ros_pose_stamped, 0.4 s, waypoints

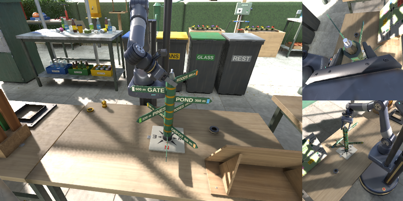R 449 206 387, -30 71 -64, 92 39 -1, 62. Base. Camera 1167 200 729, -84 -11 -54, -13 99 0
pose: {position: {x: 0.4486, y: 0.2059, z: 0.3868}, orientation: {x: -0.502, y: -0.754, z: -0.232, w: 0.354}}
gripper: {position: 0.0619}
base: {forward: 0.0000, left: 0.0000, turn_left: 0.000}

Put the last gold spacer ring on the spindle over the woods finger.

pose: {position: {x: 0.4676, y: 0.1567, z: 0.4262}, orientation: {x: -0.506, y: -0.752, z: -0.232, w: 0.354}}
base: {forward: 0.0000, left: -0.0004, turn_left: 0.000}
